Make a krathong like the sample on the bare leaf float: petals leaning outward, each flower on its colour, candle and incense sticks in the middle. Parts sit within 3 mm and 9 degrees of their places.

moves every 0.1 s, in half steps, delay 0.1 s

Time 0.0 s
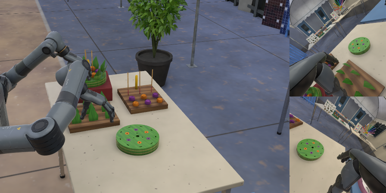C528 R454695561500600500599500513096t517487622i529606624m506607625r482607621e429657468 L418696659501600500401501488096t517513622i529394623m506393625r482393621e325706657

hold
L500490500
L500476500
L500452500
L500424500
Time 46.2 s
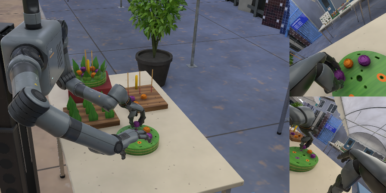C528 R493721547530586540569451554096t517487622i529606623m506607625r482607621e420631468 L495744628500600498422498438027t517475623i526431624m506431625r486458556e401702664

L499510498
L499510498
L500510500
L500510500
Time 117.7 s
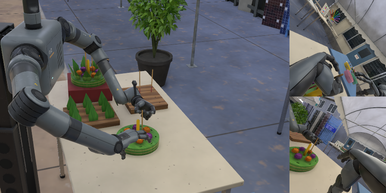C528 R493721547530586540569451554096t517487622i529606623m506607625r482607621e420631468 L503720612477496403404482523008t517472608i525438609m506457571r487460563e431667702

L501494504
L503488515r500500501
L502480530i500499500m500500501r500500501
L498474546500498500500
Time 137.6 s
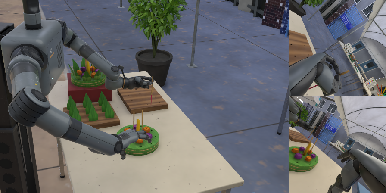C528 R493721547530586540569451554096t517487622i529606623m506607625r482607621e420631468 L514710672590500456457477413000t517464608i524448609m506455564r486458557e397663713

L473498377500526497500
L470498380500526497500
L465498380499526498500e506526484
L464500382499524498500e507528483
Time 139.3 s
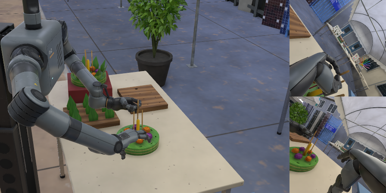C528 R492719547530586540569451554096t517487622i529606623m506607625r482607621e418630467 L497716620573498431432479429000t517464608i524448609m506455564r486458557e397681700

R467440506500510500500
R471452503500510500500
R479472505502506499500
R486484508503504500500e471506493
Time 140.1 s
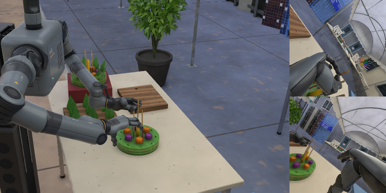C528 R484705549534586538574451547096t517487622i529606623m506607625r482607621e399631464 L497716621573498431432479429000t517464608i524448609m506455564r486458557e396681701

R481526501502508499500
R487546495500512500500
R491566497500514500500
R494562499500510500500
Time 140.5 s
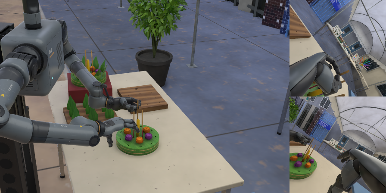C528 R480712549537586536577450541096t517487622i529606623m506607625r482607621e386650466 L497716621573498431432479429000t517464608i524448609m506455564r486458557e396681700

R498544501499506498500
R501524502
R500510500
hold
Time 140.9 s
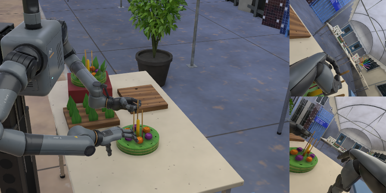C528 R480720549539586534578450538096t517487622i529606623m506607625r482607621e383657469 L497716621573498431432479429000t517464608i524448609m506455564r486458557e396681700

hold
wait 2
L500502500t502494497i499507496r500499500
L500508500501500502500
L498510501
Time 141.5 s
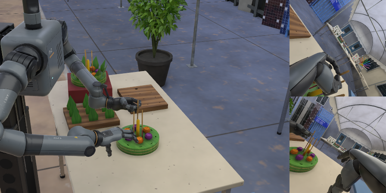C528 R480720549539586534578450538096t517487622i529606623m506607625r482607621e383657469 L497716621573498431433479429000t517464608i524448609m506455564r486457557e396681700

L498510501
L500510500
L500510500
L500510500
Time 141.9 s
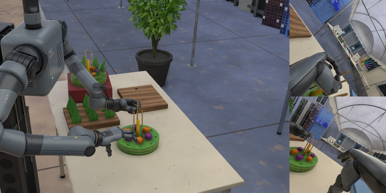C528 R480720549539586534578450538096t517487622i529606623m506607625r482607621e383657469 L497719621573499431433478429000t517464608i524449610m506455564r486457557e396682699

L500512500
L500512500
L499510498
L497510500
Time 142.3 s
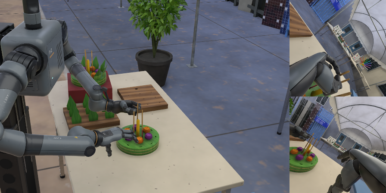C528 R480720549539586534578450538096t517487622i529606623m506607625r482607621e383657469 L497721621573499431433479429000t517464608i524449610m506455564r486457557e396683698

L497512500
L497512500
L497510500
L497510500
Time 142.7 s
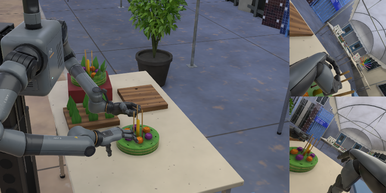C528 R480720549539586534578450538096t517487622i529606623m506607625r482607621e383657469 L497724621573499431433479429000t517464608i524449610m506455564r486457557e396684698

L499510498
L500508500
hold
hold
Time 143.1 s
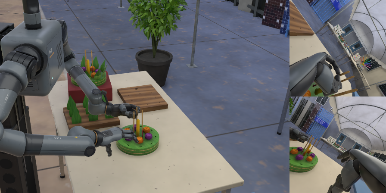C528 R480720549539586534578450538096t517487622i529606623m506607625r482607621e383657469 L496725621573499431433479429000t517464609i524449609m506455564r486457557e395684697

hold
Lt501497498i500503498
Lt500501500i500499500
hold
Lt500502500i500498500
Lt500504500i501494500m500501502r500501502
Lt500509501i501489500m500500506r500502505
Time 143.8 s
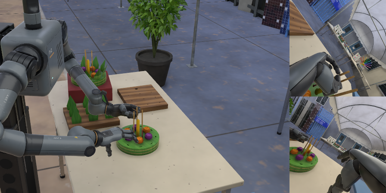C528 R480720549539586534578450538096t517487622i529606623m506607625r482607621e383657469 L496725620573499431433479429000t517465608i524447609m506455564r486457557e395684697

Lt500506500m500500506r500503507
Lt500502499m500500506r500502507
Lm500500505
Lm500501505r500500503
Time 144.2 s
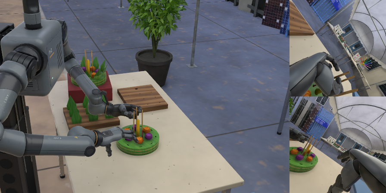C528 R480720549539586534578450538096t517487622i529606623m506607625r482607621e383657469 L496725620573499431433479429008t517471608i525437609m506456571r487460564e395684697

L495494503
L488486511
L472474527e485468530
L455462544e473448546
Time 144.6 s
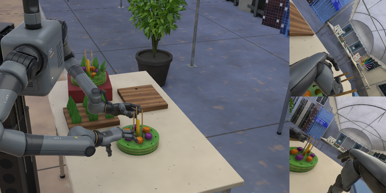C528 R480720549538586534578450538096t517487622i529606623m506607625r482607621e383657469 L495723622573499431433478429007t517471608i525437609m506457575r487460566e393681700

L444464556e463436548
L441476563e462430544
L451488556
L468498537
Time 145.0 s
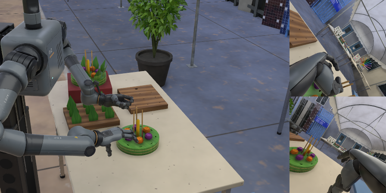C528 R480720549539586534578450538096t517487622i529606623m506607625r482607621e383657469 L483717634572500431433478429007t517471608i525437609m506457575r487460566e386667710

L485500520
L496500508
hold
hold
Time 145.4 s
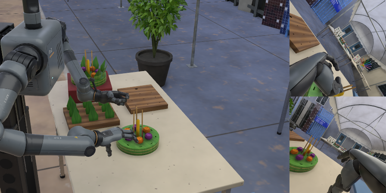C528 R480720549539586534578450538096t517487622i529606623m506607625r482607621e383657469 L480717638572499431433479429007t517471608i525437609m506457575r487460566e385664711

hold
R500490500e503488498 L500490500e500492500
R500476500e503472498 L500476500e500476500
R500460500e502460499 L500460500e500460500
R500450500e499454498 L498450501e501452502
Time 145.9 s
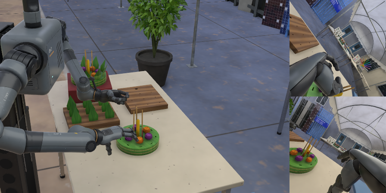C528 R480717549539586534578450538096t517487622i529606623m506607625r482607621e383651468 L480713638572499431433478429007t517471608i525437609m506457575r487460566e385660711

R500448500e499454498 L498448501e501452504
R500454500e499458498 L500454500e501458502
R500462500e500462500 L500462500e500462500
R499462498e500462500 L500462500e500462500
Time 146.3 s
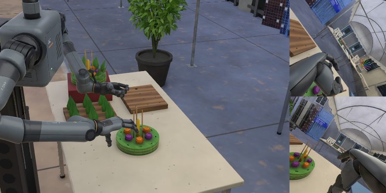C528 R480706549539586534578450538096t517487622i529606623m506607625r482607621e383642468 L480703638573499431433478429007t517471608i525437609m506457575r487460566e385650712

R500464500e500462500 L500464500e499464498
R500462500e500462500 L500462500e499462498
R500464500e501462502 L500464500e500462497
R500474500e502466503 L500474500e501468494
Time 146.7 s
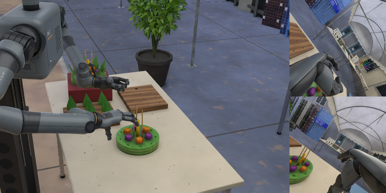C528 R480698549539586534578450538096t517487622i529606623m506607625r482607621e383634468 L480694638573499431433479429007t517471608i525437609m506457575r487460566e385642711

R500488500e503480500 L500488500
Re500496500
hold
hold
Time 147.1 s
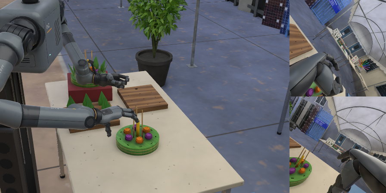C528 R480696549538586534578450538096t517487622i529606623m506607625r482607621e383631469 L480692638572499431433479429007t517471608i525437609m506457575r487460566e385640711

hold
L500490500
L500480500
L500476500
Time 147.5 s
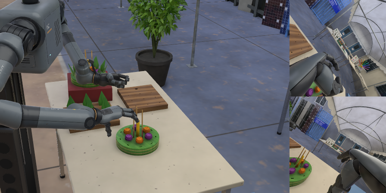C528 R480696549538586534578450538096t517487622i529606623m506607625r482607621e383631469 L480691638573499431433478429007t517471608i525437609m506457575r487460566e385638712

L499478498
L499486498
hold
hold
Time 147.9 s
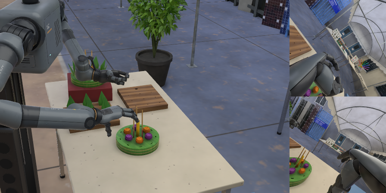C528 R480696549538586534578450538096t517487622i529606623m506607625r482607621e383631469 L479687638573499431433478429007t517471608i525437609m506457575r487460566e385637713

hold
L500498500502500499500
L503496500503500498500
L506490501507502493500
L510482500512504489500
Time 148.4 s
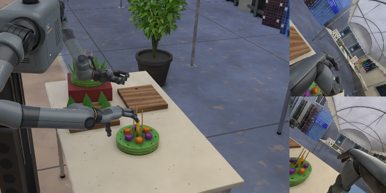C528 R480696549538586534578450538096t517487622i529606623m506607625r482607621e383631469 L480686638572499431432482429007t517471608i525437609m506457575r487460566e385636713

L513476501517506483500
L517468500521508478500
L519462499526510474500
L519454496531510468500
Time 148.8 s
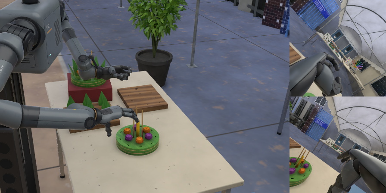C528 R480696549538586534578450538096t517487622i529606623m506607625r482607621e383631469 L483679638568500427427504432007t517471608i525437609m506457575r487460566e388635714

L517448493534510462500
L515442490538512456500
L512438486543514453500
L508434480545514446500
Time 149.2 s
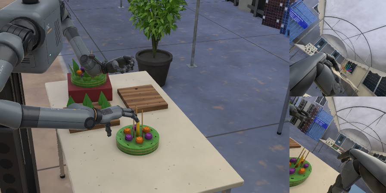C528 R480695549538586534578450538096t517487622i529606623m506607625r482607621e383631469 L486667636561502421429546446007t517471608i525437609m506457575r487460566e391632715

L501432473546514444500
L493432469548516440500
L483436465549518434500
L474442460550518428500
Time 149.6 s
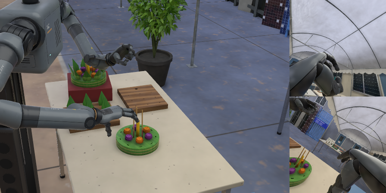C528 R480696549538586534578450538096t517487622i529606623m506607625r482607621e383631469 L485653629553506415456587478007t517471608i525437609m506457575r487460566e396628717

L465450456551520426500
L456460458551522423500
L447474459550524421500
L439488462548528418500
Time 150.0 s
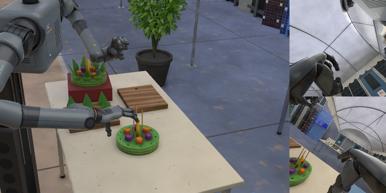C528 R480696549538586534578450538096t517487622i529606623m506607625r482607621e383631469 L475644619544511411511598517007t517471608i525437609m506457575r487460566e402622718

L435504467548530418500
L434518475545532417500
L435532484543536419500
L435540494539542419500
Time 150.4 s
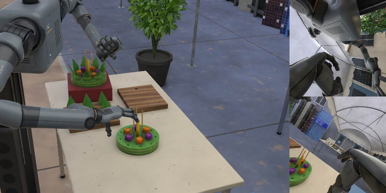C528 R480695549538586534578450538096t517487622i529606623m506607625r482607621e383631469 L460648614532518407570562536007t517471608i525437609m506457575r487460566e406615719

L436544503534548423500
L439550511531552425500
L448558524528554429500
L459564536530556435500
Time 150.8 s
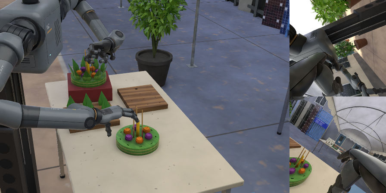C528 R480696549538586534578450538096t517487622i529606623m506607625r482607621e383631469 L447660616510527404599505512007t517471608i525437609m506457575r487460566e410611719

L472566547532556441500
L484566557533554445500
L497564566531552449500
L509560572531548454500
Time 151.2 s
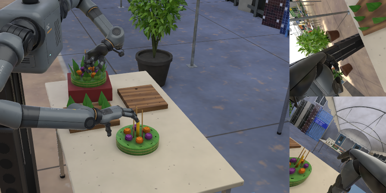C528 R480696549538586534578450538096t517487622i529606623m506607625r482607621e383631469 L442675628489548413589466470007t517471608i525437609m506457575r487460566e413608719

L518552575533546460500
L525544575534542464500
L532536573531538468500e513482498
L534528569529534472500
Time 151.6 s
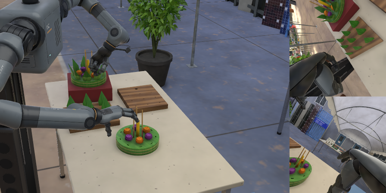C528 R480695549539586534578450538096t517487622i529606623m506607625r482607621e383631469 L447685645481570431563455437007t517471608i525437609m506457575r487460566e416605718

L534520566529530475500
L533514558527526479500
L530510550523522484500
L527506542520516486500
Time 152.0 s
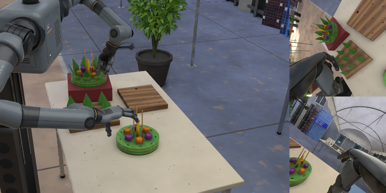C528 R480695549538586534578450538096t517487622i529606623m506607625r482607621e383631469 L455689659481584450541460418007t517471608i525437609m506457575r487460566e417603718

L521502534515512490500
L517500525511510492500
L510500515508506494500
L505500507
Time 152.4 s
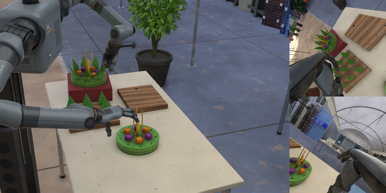C528 R480696549538586534578450538096t517487622i529606623m506607625r482607621e383631469 L459690665484590459532465412007t517471608i525437609m506457575r487460566e417602718

hold
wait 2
Lt500501501i500498502m500500501
Lt500508509i501489511m500498514
Lt499523516i502472516m500486534
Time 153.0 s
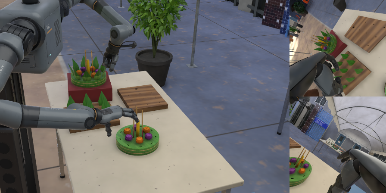C528 R480695549538586534578450538096t517487622i529606623m506607625r482607621e383631468 L459690665484590459532466412008t517471608i525436611m506457576r487460566e417602718

Lt500534514i503463511m500457546
Lt501532505i503470502m500446534
Lt501521498m500452515
Lm500473502
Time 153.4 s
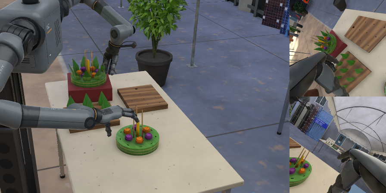C528 R480695549538586534578450538096t517487622i529606623m506607625r482607621e383631468 L459690665484590459532465412092t517510623i529397624m506405625r487460566e417602718

Lm500488500
hold
hold
Lt500501500
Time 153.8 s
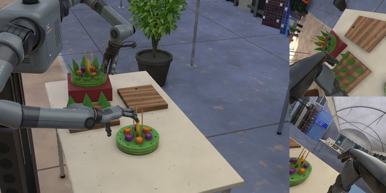C528 R480695549538586534578450538096t517487622i529606623m506607625r482607621e383631468 L459690665484590459532465412096t517513622i529397625m506394625r487460566e417602718

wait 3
Lt500497501i500499500
L498502501t500487502i500504500m500506500
L498504504t500482502i499510501m500511500
L496508508i499512500m500511500
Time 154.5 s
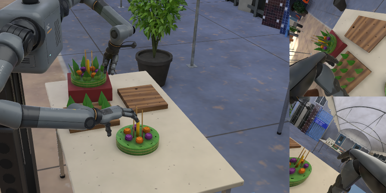C528 R480696549538586534578450538096t517487622i529606623m506607625r482607621e383631468 L459690666484590459532466412085t517502624i528402625m506399625r487460566e417602718

L495514513t500489500i499511500m500511500
L493518517502500499500t500489500i499509500m500511500
L490522521503500498500t500486500i499510500m500511500
L487526524507500495500t500487500i499510500m500512500
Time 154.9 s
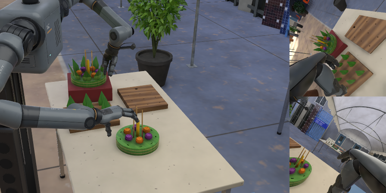C528 R480695549538586534578450538096t517487622i529606623m506607625r482607621e383631468 L457694669484590460532466411056t517487624i527415625m506413625r487460566e416601718

L487528526508500494500t500490500i499510500m500512500
L485532530508498494500t500492500i499512500m500512500
L484536536510498493500t500498500i499506500m500511500
L484538536511498492500t500497500i499507500m500506500
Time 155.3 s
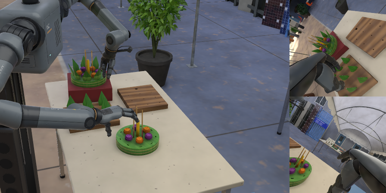C528 R480695549538586534578450538096t517487622i529606623m506607625r482607621e383631468 L454701676489593466531471410032t517477624i526428625m506428625r487460566e414600718

L484540536511498492500t500499499i500503499m500501499
L482540534511498492500t500494499i500506499m500502499r500500499
L482538534511500492500t500499500i500501500m500502500r500500501
L481538535511500492500
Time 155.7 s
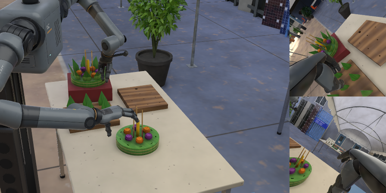C528 R480695549538586534578450538096t517487622i529606623m506607625r482607621e383631468 L451710684495596473530476408024t517473623i525433624m506431624r487460566e412602719

L484538536511498492500r500500501
L484540536511498492500
L484538536511498492500
L484534533510498493500
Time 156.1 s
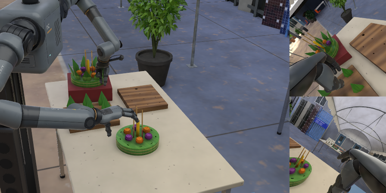C528 R480695549538586534578450538096t517487622i529606623m506607625r482607621e383631468 L448719692501598481530482406026t517475624i525432625m506432625r487460567e411604719

L486532529508500494500
L488528525507500495500
L489522522
L491518519
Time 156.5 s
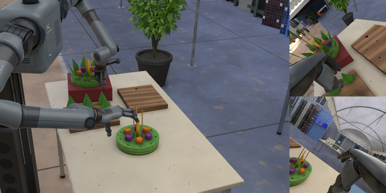C528 R480695549538586534578450538096t517487622i529606623m506607625r482607621e383631468 L445725698504599486530485406026t517475624i525432625m506432625r487460567e410607719

L492516513502500499500
L494510509
L499506506
hold
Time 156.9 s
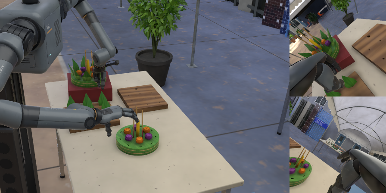C528 R480695549538586534578450538096t517487622i529606623m506607625r482607621e383631468 L444727700505599486530486406026t517475624i525432625m506432625r487460567e410608719

L500500500
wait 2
L499510498500498500500
L499522496
L501542494500496500500
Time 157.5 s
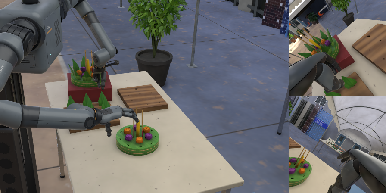C528 R480695549538586534578450538096t517487622i529606623m506607625r482607621e383631468 L444729700505599486531486406026t517475624i525432625m506432625r487460567e410610719

L501558492
L502566489500498500500e516558489
L503562491e515554487
L504548492
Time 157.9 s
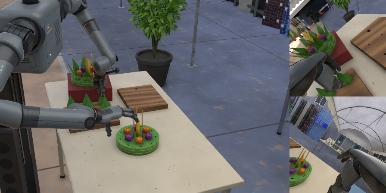C528 R480695549538586534578450538096t517487622i529606623m506607625r482607621e383631469 L444741698505599486533486407026t517475624i525432625m506432625r487460567e413622717

L499530496
L499514498
hold
hold
